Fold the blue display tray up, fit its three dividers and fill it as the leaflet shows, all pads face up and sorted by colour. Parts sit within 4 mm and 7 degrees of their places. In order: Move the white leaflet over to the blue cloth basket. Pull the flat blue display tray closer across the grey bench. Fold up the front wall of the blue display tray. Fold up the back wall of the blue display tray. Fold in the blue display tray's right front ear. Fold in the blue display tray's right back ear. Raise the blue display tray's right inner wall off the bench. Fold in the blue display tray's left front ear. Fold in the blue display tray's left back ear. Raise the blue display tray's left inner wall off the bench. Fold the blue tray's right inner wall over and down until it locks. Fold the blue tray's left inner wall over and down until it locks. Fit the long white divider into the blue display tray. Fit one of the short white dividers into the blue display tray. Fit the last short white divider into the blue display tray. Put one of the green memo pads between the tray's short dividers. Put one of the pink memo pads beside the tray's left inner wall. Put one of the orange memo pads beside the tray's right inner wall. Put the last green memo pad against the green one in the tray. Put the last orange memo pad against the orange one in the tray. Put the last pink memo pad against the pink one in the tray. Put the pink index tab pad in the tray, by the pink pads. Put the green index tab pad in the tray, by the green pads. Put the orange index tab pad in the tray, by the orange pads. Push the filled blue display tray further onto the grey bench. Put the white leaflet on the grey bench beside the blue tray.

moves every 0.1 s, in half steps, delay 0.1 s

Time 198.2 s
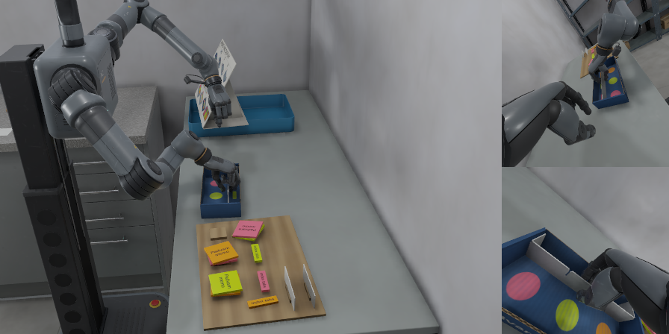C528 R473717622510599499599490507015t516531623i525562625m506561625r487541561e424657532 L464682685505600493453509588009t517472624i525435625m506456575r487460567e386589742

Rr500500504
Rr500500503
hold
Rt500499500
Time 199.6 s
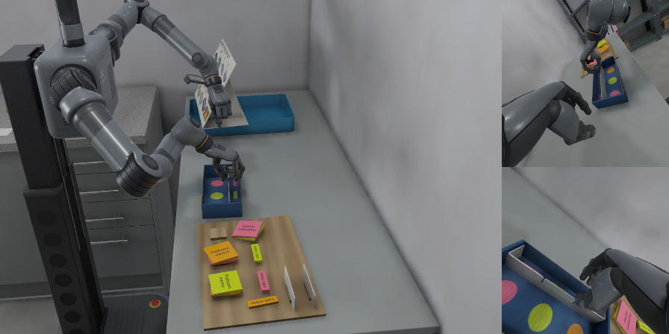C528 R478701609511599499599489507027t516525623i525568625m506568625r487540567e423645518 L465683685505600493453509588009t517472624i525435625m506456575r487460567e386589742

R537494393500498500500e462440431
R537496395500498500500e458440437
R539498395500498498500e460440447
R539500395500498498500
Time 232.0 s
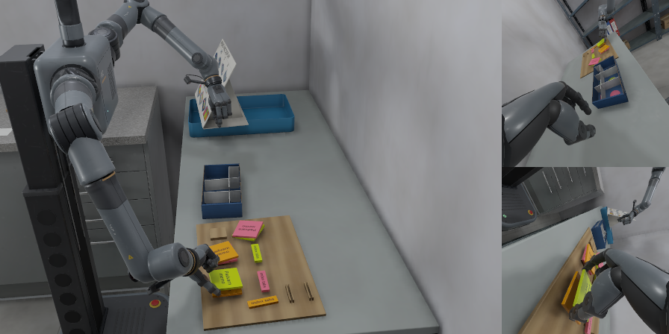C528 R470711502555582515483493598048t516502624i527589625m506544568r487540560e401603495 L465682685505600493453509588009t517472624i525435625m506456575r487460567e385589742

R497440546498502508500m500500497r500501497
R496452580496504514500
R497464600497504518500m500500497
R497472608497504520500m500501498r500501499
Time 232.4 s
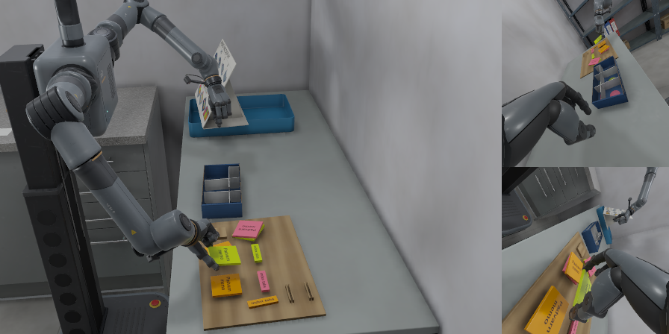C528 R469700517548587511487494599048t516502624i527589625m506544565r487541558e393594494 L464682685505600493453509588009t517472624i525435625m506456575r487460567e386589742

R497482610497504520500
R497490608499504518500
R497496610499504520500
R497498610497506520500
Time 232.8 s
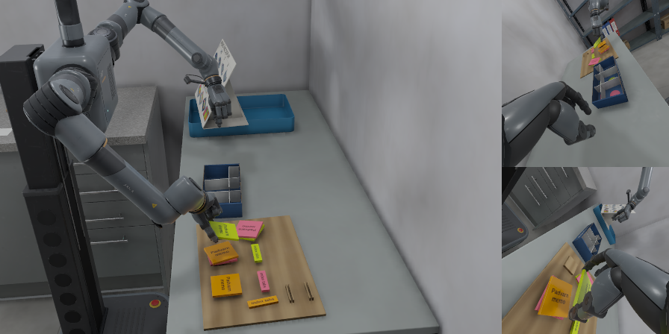C528 R468698541535594507491496599049t516502624i527589625m506545564r487542557e396593495 L464682685505600493453509588009t517472624i525435625m506456575r487460567e385589742

R495498610497506520500e548502513
R495498610499504520500e563500520
R497498610499504520500
R495500610497506520500
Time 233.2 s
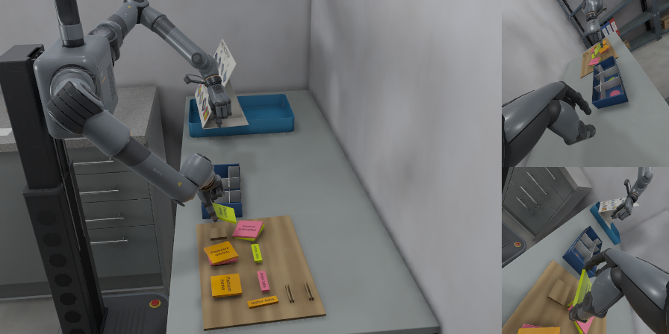C528 R467698565520598503495498600049t516502624i527589625m506545564r487542557e409594499 L464682685505600493453509588009t517472624i525435625m506456575r487460567e385589742

R495498610499506520500e577504540
R495498610499504520500e579502548
R497498608499504520500e582496560
R497498604499506518500
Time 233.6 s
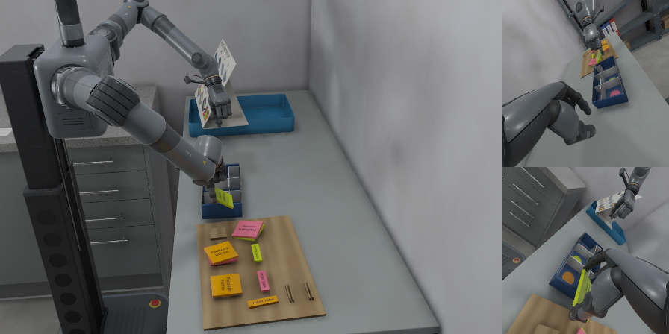C528 R465698589505600501499499600049t516502624i527589625m506545564r487542557e427594510 L465682685505600493453509588009t517472624i525435625m506456575r487460567e385589742

R497496600499506518500t503512501r500501499
R497494594498504516500
R499492588500504516500
R497492584500504514500
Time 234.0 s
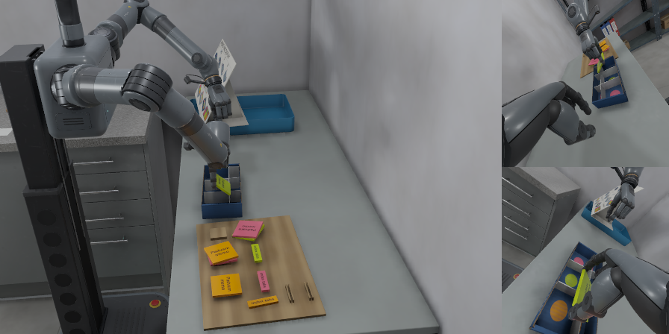C528 R464697610492600499503501600049t517502624i527589625m506545564r486543556e441592526 L465683685505600493453509588009t517472624i525435625m506456575r487460567e385589742

R496494568500504512500
R497496548500502508500
R499498524
hold
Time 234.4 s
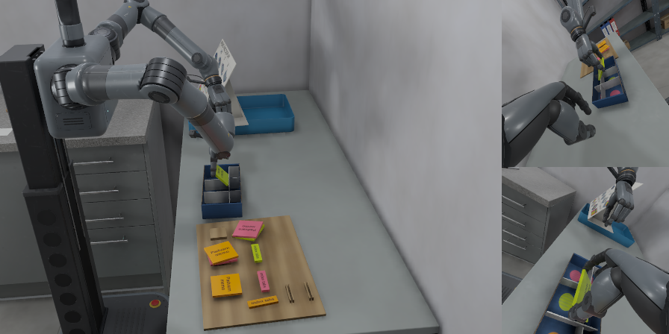C528 R463696621485599499504502600049t518502624i527589625m506545564r486543556e446592535 L465683685505600493453509588009t517472624i525435625m506456575r487460567e385589742

hold
hold
Rt501512500
hold
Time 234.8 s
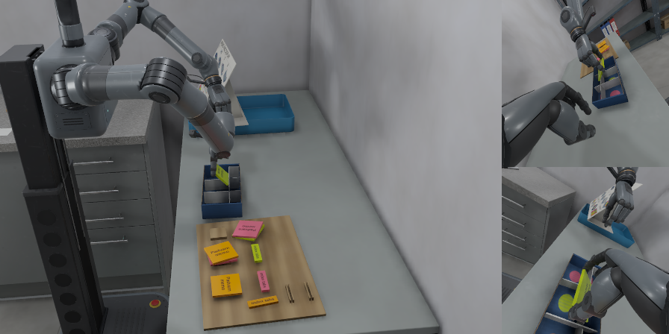C528 R463696621486599499504501600049t518502624i527589625m506545564r486543556e446593535 L465682685505600493453509588009t517472624i525435625m506456575r487460567e385589742

R496506500
R490516498500498500500
R488526496
R496532498
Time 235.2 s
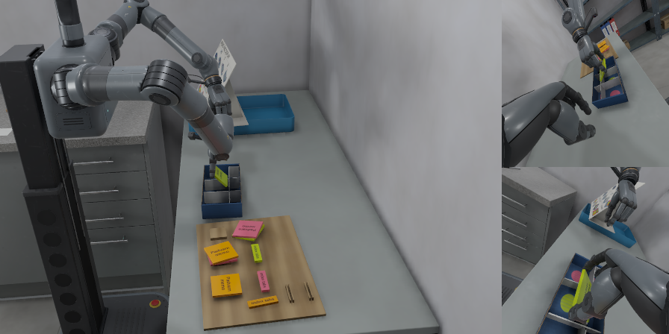C528 R462699621485599499504501600049t517502624i527589625m506545564r486543556e446595535 L464682685505600493453509588009t517472624i525435625m506456575r487460567e385589742

R500538498
R500540500
R500534500
R502524500
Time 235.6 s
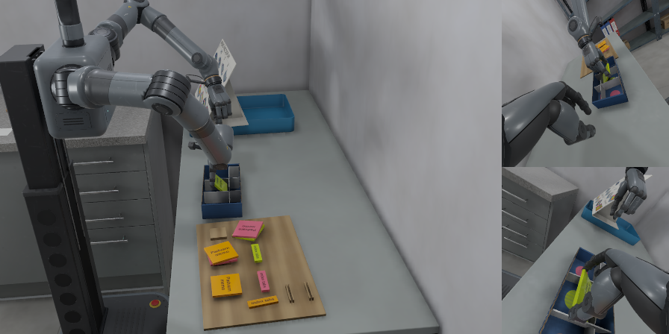C528 R462707621485599499504501600049t517502624i527589625m506545564r486543556e447602536 L465683685505600493453509588009t517472624i525435625m506456575r487460567e385589742

R502516500
R504514500
R502510500
R500504500
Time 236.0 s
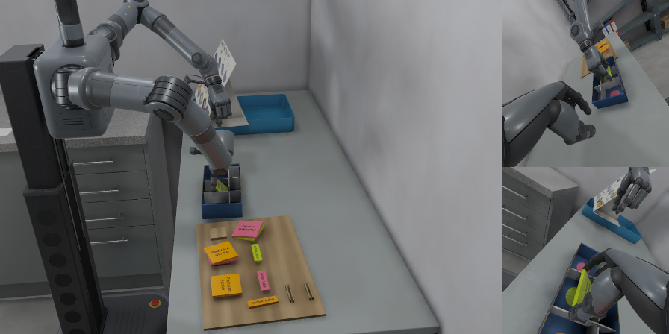C528 R462711621485599499503501600049t517502624i527589625m506545564r486543556e448605536 L465682685505600493453509588009t517472624i525435625m506456575r487460567e385589742

hold
hold
Rt500509501i499491500
Rt500503500i500497500
Rt500499500i500501500
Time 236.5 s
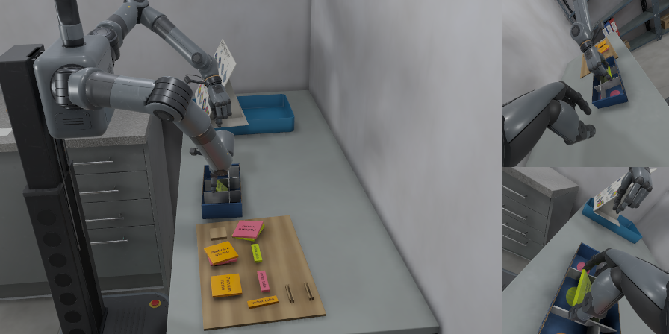C528 R462711621485599499504501600050t517501624i527589625m506545564r486543556e448605536 L464682685505600493453509588009t517472624i525435625m506456575r487460567e385589742

Rt501499500i500501500
Rt501498500i500502500
Rt500498500i500502500
Rt500496500i500504500
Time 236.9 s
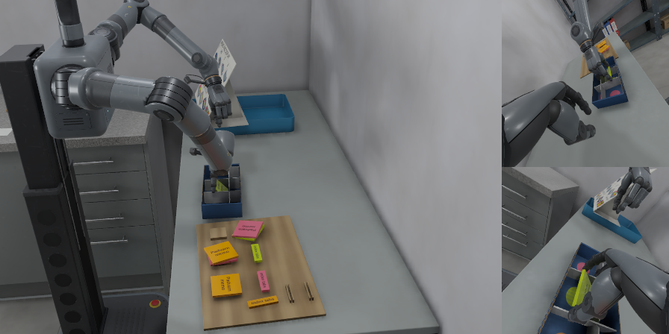C528 R462711621485599499504501600053t517499624i528591625m506545564r486543556e448605536 L465682685505600493453509588009t517472624i525435625m506456575r487460567e385589742

Rt500497500i501505500m500499503r500499503
Rt500498500m500499507r500498506
Rt500499500i500503500m500498507r500498507
Rm500500506r500498506
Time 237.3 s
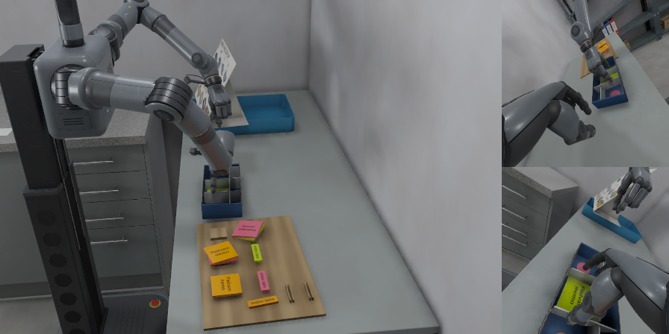C528 R462711621485599499504501600058t517496624i528597625m506543570r487541561e448605536 L465682685505600493453509588009t517472624i525435625m506456575r487460567e385589742

Rm500500504r500499505
Rm500501503
hold
Rm500500501
R500498500t500498500i500502500m500500501
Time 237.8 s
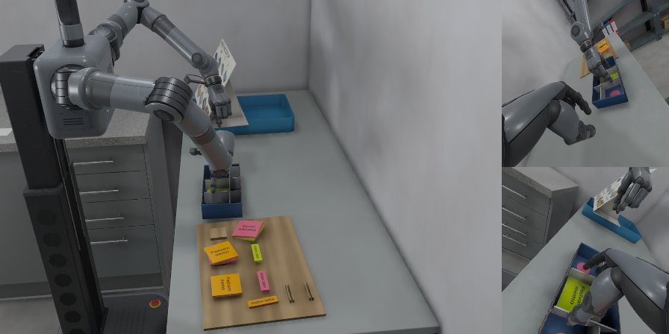C528 R462711621485599499504501600060t517495624i528597625m506544574r487540566e448605536 L465682685505600493453509588009t517472624i525435625m506456575r487460567e385589742

R500488500
R500476498500502500500
R506462488500512496500
R513456476500526490500
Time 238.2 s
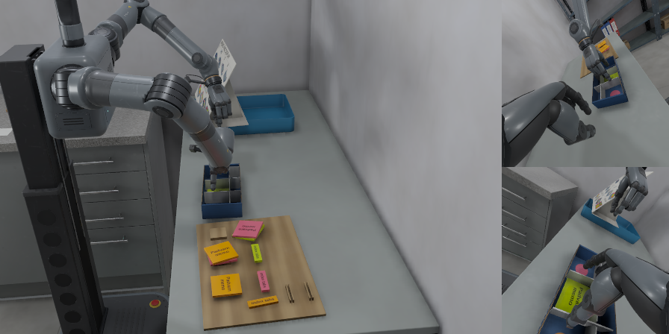C528 R463706620487599500508501600063t517493624i528600625m506544575r487540566e446600534 L465683685505600493453509588009t517472624i525435625m506456575r487460567e385589742

R517466461500538486500
R521482455500546484500
R523492453499550482500
R525496453497550482500
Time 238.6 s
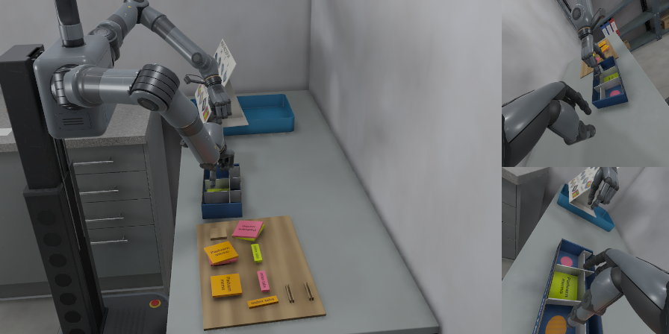C528 R468701611499600502540498592063t517493624i528600625m506544575r487540566e440593525 L464682685505600493453509588009t517472624i525435625m506456575r487460567e385589742

R525498455493550482500
R525500457491550482500e492494490
R525500457491550482500e492510484
R525502455490552484500e493524482
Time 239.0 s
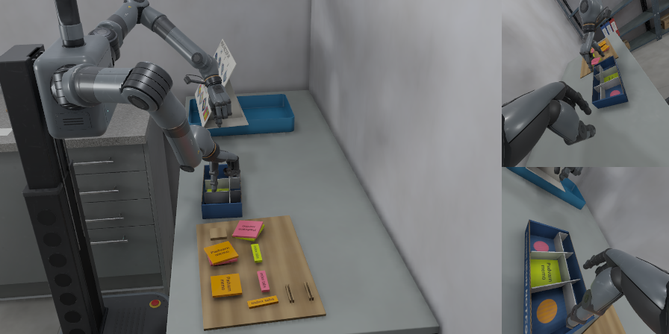C528 R474700601512599495571495570063t517493624i528600625m506544575r487540566e438593521 L464683685505600493453509588009t517472624i525435625m506456575r487460567e385589742

R525502453488552484500e496534484
R525502453488550484500e498542490
R527502457486550486500e504542496
R529502459484550488500e514534512
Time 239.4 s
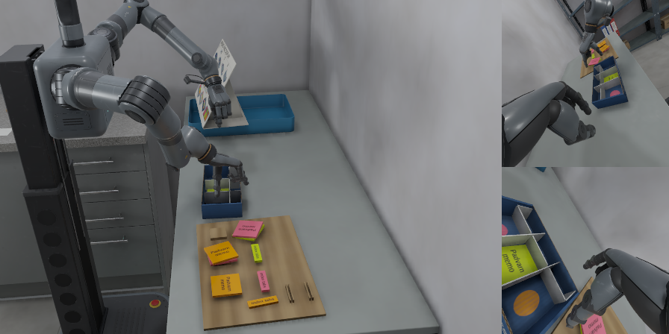C528 R480700590518596481592490538063t517493624i528599625m506544575r487540566e437601519 L464682685505600493453509588009t517472624i525435625m506456575r487460567e385589742

R529504459484552490500
R529504459482552491500
R529506459482550493500
R529510459482550493500
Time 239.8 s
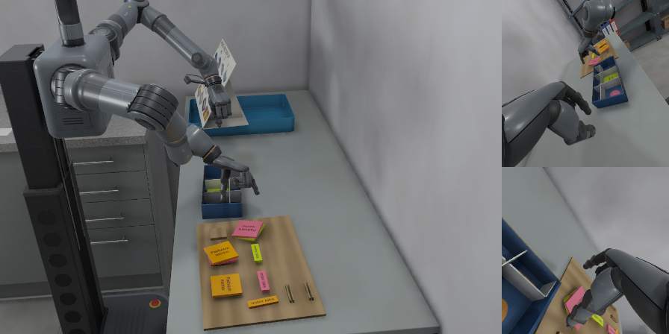C528 R487701580513592463599487502063t517493624i528599625m506544575r487540566e442606525 L465683685505600493453509588009t517472624i525435625m506456575r487460567e386589742

R531514457482550495500e525526543
R529516461482548497500e525526547
R523512471486538498500
R513508482490524500500
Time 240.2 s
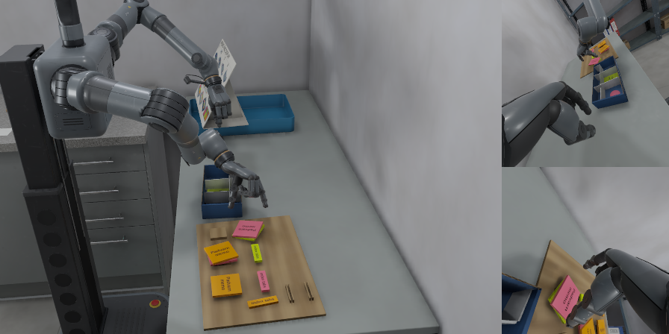C528 R492703571500586449594482470063t517493624i528599625m506544575r487540566e446611533 L464683685505600493453509588009t517472624i525435625m506456575r487460567e385590742

R508504492494512500500
hold
R500500500
hold
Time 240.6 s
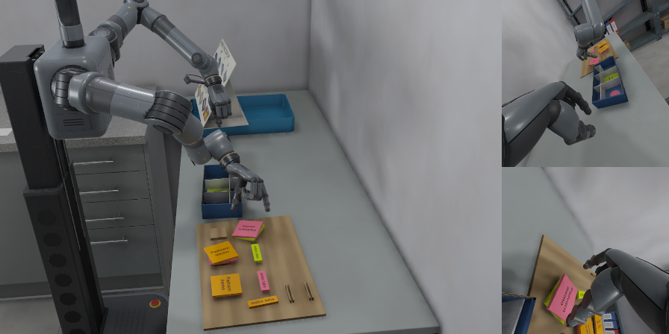C528 R493704570497585447592481465063t517493624i528599625m506544575r487540566e447613535 L464682685505600493453509588009t517472624i525435625m506456575r487460567e385589742

R500504500
R500524500498502500500
R500542500496502500500
R500544500
R500538500498500500500
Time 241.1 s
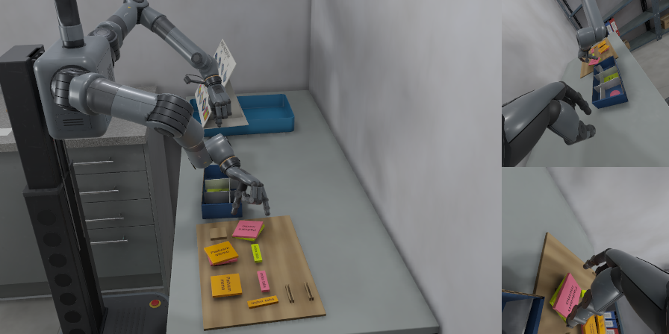C528 R493710570497584446592481465063t517493624i528599625m506544575r487540566e447618537 L464682685505600493453509588009t517472624i525435625m506456575r487460567e385589742

R500532498
R500526500e500512510
R500516500e500504506
Re500500502
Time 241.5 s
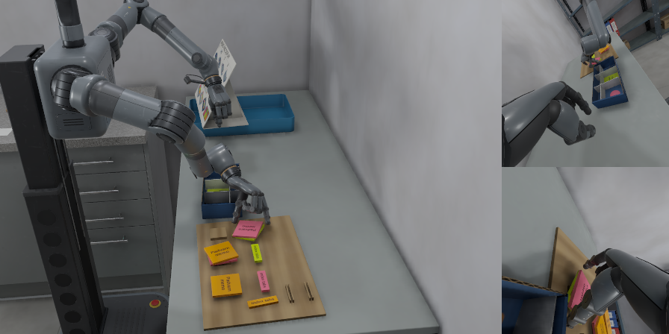C528 R493716570497583445592481465063t517493624i528599625m506544575r487540566e448621540 L465682685505600493453509588009t517472624i525435625m506456575r487460567e385589742

hold
hold
R498500500t500505500i500496500
R498502500
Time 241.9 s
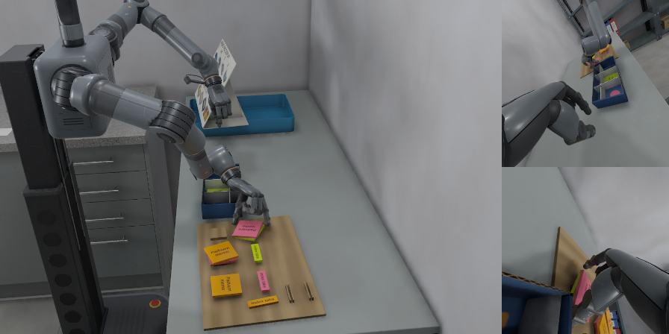C528 R493717570497584445592481465061t517494624i528598626m506544575r487540566e448621540 L465682685505600493453509588009t517472624i525435625m506456575r487460567e385589742

hold
Rt500503500i500497500
Rt500504500i500497500
Ri500497500
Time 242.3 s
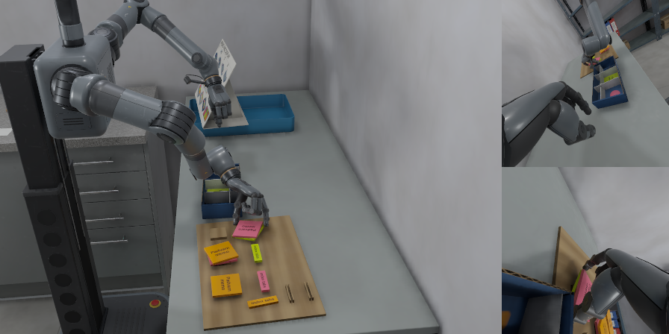C528 R493717570497584445592481465053t517500624i528594625m506544575r487540566e448621540 L465682685505600493453509588009t517472624i525435625m506456575r487460567e385589742

Rt500504500i500497500
Rt500503500i500497500
Rt500499500i500501500
Rt500504500i500496500m500500499
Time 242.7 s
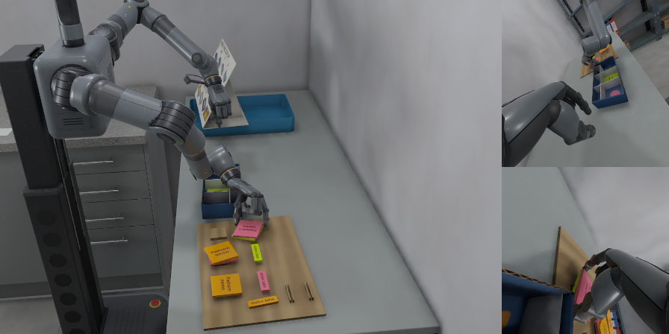C528 R493717570497584445592481465050t517502624i528592625m506544575r487540566e448621540 L465682685505600493453509588009t517472624i525435625m506456575r487460567e385589742

Rt500510501i499491501m500500497r500500497
Rt500513500i499487500
R500496500m500500497r500500497
R500486500t501513500i499488500m500500497r500500497
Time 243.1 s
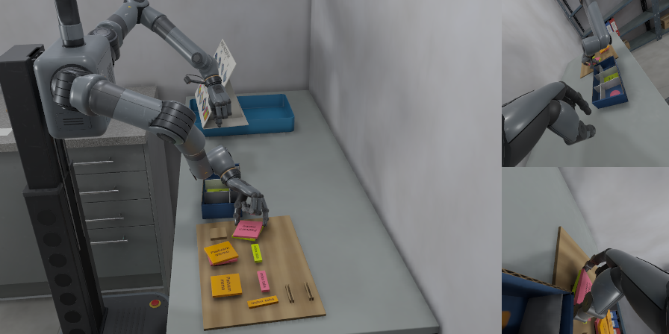C528 R493717570497584445592481465048t516503624i528590625m506544572r487540563e448621540 L465682685505600493453509588009t517472624i525435625m506456575r487460567e385589742

R500470500t502513500m500500497r500500497
R498452500m500500497r500500497
R498440504502498500500m500500497r500500497
R493436520508486500500e495452476
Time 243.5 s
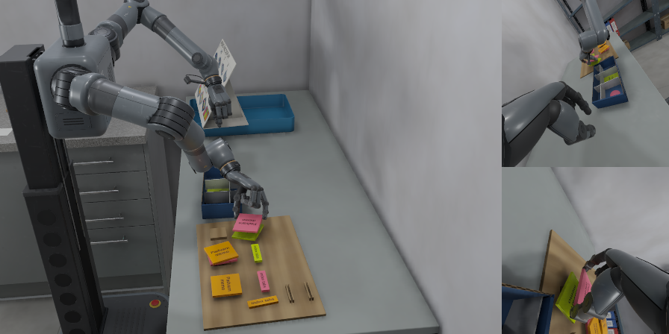C528 R493707570497584446592481465047t516504624i528590625m506544568r487540560e447616536 L465682685505600493453509588009t517472624i525435625m506456575r487460567e385589742

R483440537512472500500m500500497r500501498e491450472
R477456549518460501500e487456466
R474474557522454503500
R472484561522450505500t502513500m500501498r500501499
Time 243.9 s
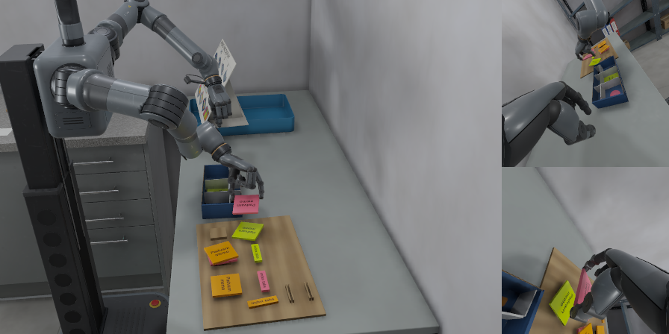C528 R489698581510590458598484490047t516504624i528590625m506544565r487541558e444606529 L464683685505600493453509588009t517472624i525435625m506456575r487460567e386589742

R474490561522450507500
R476496561522450509500e481484471
R476498561522450511500e483482476
R476500561522450513500
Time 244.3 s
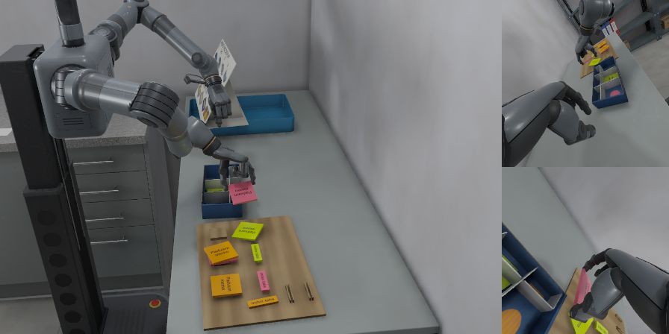C528 R483696595516596478596489526048t516504624i528590625m506545564r487542557e440602523 L465682685505600493453509588009t517472624i525435625m506456575r487460567e386589742

R476502561520450513500
R478500561518450515500
R480498561519450517500
R480498563517450520500e506484510
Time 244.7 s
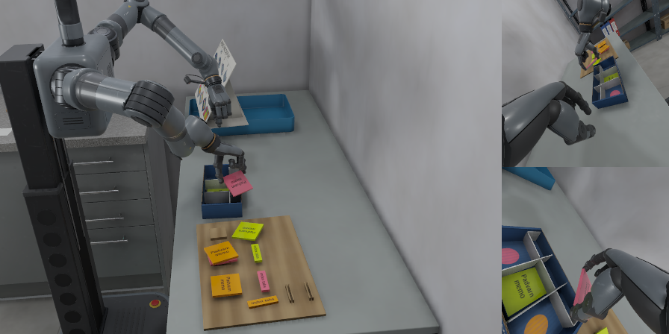C528 R478696609510599497581494559048t516504624i528590625m506545564r487542557e438601521 L464682685505600493453509588009t517472624i525435625m506456575r487460567e386589742

R480498563515450522500e517474528
R482496565513450524500
R482496565511450522500
R482496567509450522500
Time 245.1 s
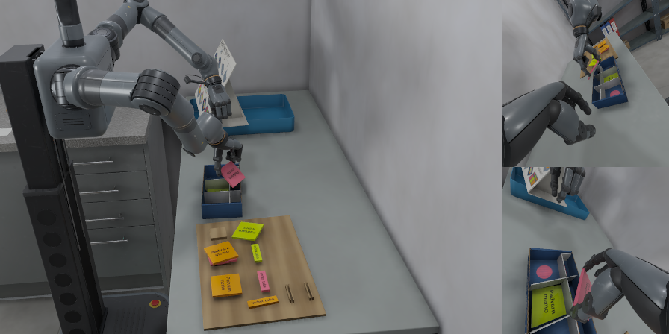C528 R472695623493600506553499585048t516504624i528590625m506545564r487542557e444595530 L464682685505600493453509588009t517472624i525435625m506456575r487460567e385589742

R482496567507450524500
R484494569505450524500
R484494565503454522500t503512500r500501499
R486494552501462518500e511492602
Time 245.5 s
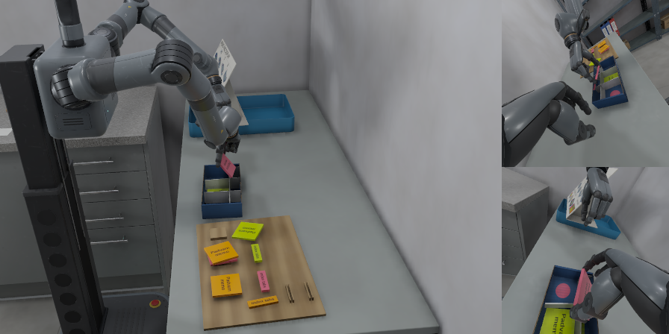C528 R468695638473596503518502598048t516504624i528590625m506545564r487542557e450585557 L465683685505600493453509588009t517472624i525435625m506456575r487460567e385589742

R489496536500472514500
R492498516500486508500
R498498504
hold
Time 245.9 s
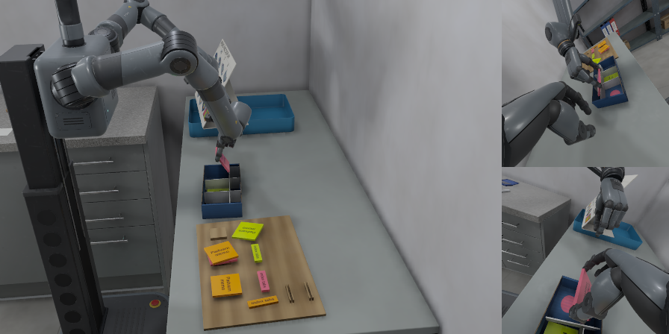C528 R466694643467594499505503600048t517504624i528590625m506545564r486543556e451585567 L465682685505600493453509588009t517472624i525435625m506456575r487460567e385589742

hold
R494508498502502502500
R490518496504502504500
R492526496
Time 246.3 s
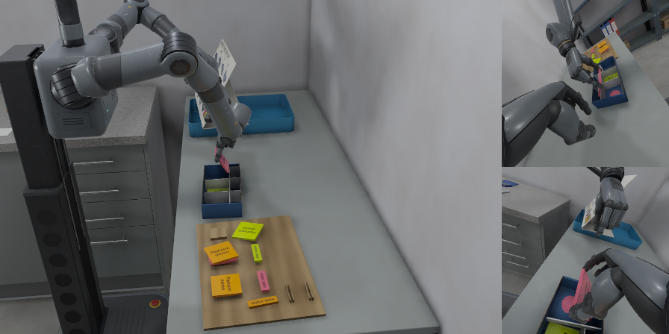C528 R465696642465594501506502600048t517504624i528590625m506545564r486543556e451587565 L464683685505600493453509588009t517472624i525435625m506456575r487460567e386589742

R498532498502500502500
R500534500
R500534500
R498532500
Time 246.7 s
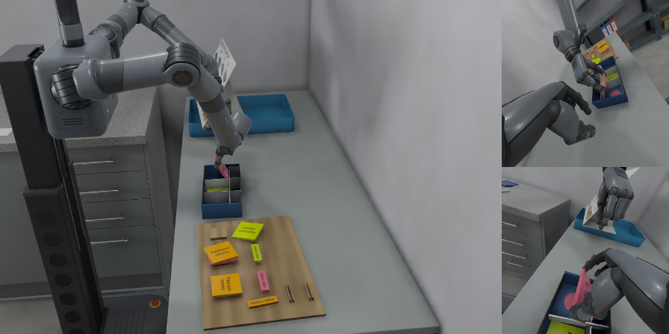C528 R465703642464593501506501600048t518504624i528590625m506545564r486543556e453594565 L465683685505600493453509588009t517472624i525435625m506456575r487460567e386589742

R500528500500500498500
R502520500t501513500
R502514500
R502512500
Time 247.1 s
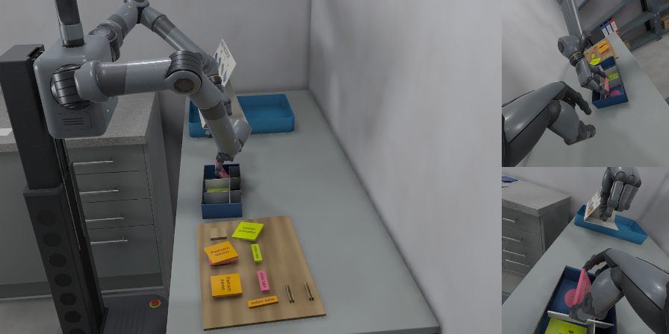C528 R465708642465594501506501600048t517504624i528590625m506545564r486543556e453598566 L465682685505600493453509588009t517472624i525435625m506456575r487460567e385589742

R502510500
R502506500
hold
hold
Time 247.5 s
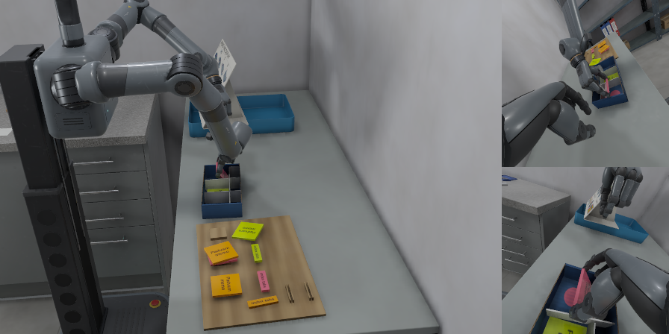C528 R465709642465594501506501600048t517504624i528590625m506545564r486543556e453600566 L464682685505600493453509588009t517472624i525435625m506456575r487460567e385589742

Rt501509500i499491500
Rt500503500i500497500
Rt500499500i500501500
Rt500499500i500501500
Rt500498500i500502500
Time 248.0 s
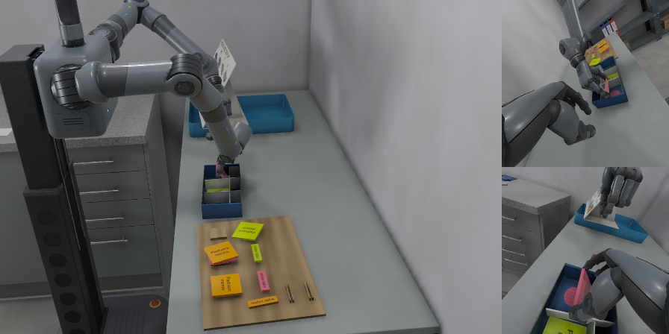C528 R465710642465594502506501600051t517502623i528592625m506545564r486543556e453600566 L465682685505600493453509588009t517472624i525435625m506456575r487460567e385589742

Rt500498500i500502500
Rt500493500i500506500m500500502r500499502
Ri500504500m500499505r500499505
Rm500498507r500497506
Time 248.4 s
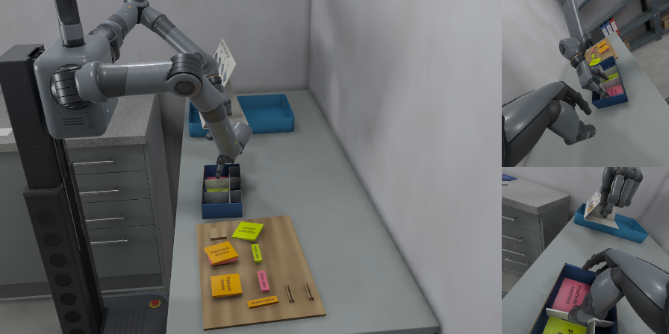C528 R465710642465594501506501600059t516496623i528597625m506545566r487542558e453600566 L465682685505600493453509588009t517472624i525435625m506456575r487460567e385589742

Rm500499507r500498506
Rm500500506r500499505
Rr500500504
hold
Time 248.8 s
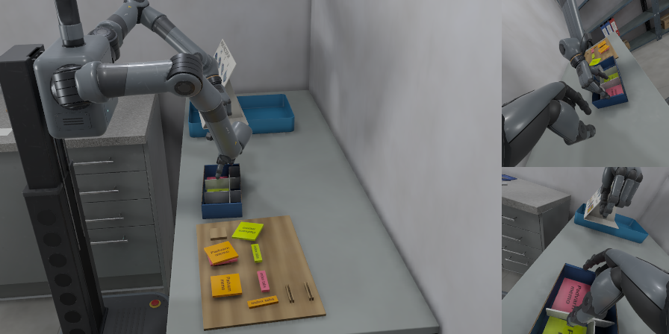C528 R465710642465594501506501600060t516494623i528597625m506544574r487540565e453600566 L465682685505600493453509588009t517472624i525435625m506456575r487460567e385589742

Rm500500501
hold
R500498500t500499500i500502500
R500488500
R500476494
R499468466500500494500
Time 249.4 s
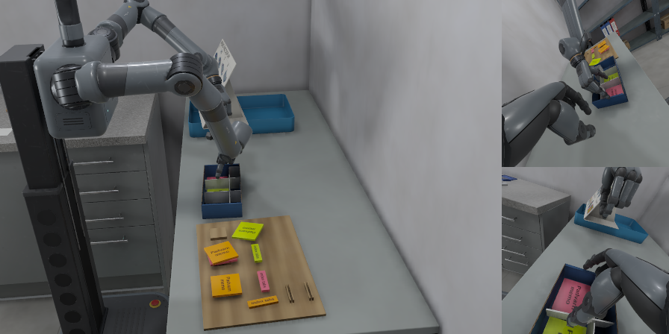C528 R465708642465594501506501600062t516494623i528599625m506544575r487540566e453597565 L465683685505600493453509588009t517472624i525435625m506456575r487460567e385589742

R500466434500498488500
R499472408501498482500
R499482392501498480500
R499490386499498480500
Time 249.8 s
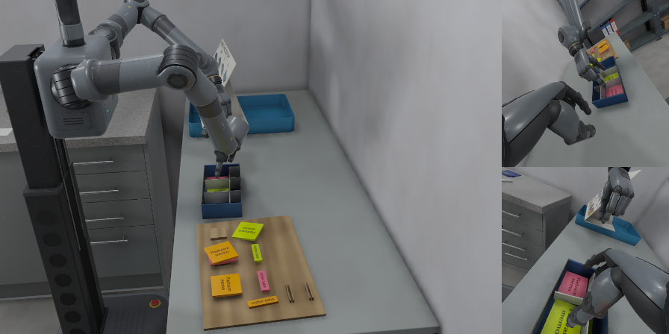C528 R466701627476597502505499600062t516493623i528599625m506544575r487540566e449589547 L465683685505600493453509588009t517472624i525435625m506456575r487460567e386589742

R501494388499498478500
R501498390499496478500
R499500390499496480500
R501500388501498480500
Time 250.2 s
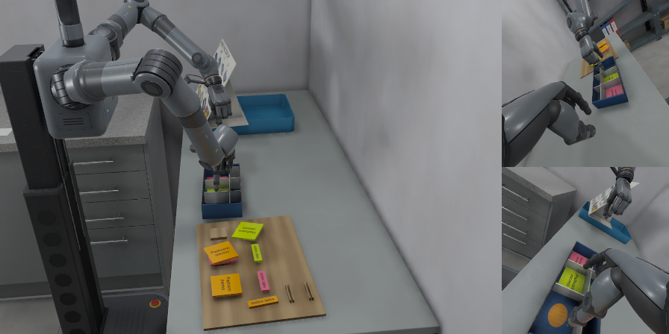C528 R467700602493600502503498600062t516493623i528599625m506544575r487540566e439587525 L465683685505600493453509588009t517472624i525435625m506456575r487460567e386589742

R501498388501498480500e425512408
R499500388501498480500e417518414
R501502388501498478500e410524421
R501500390501498478500e404526431
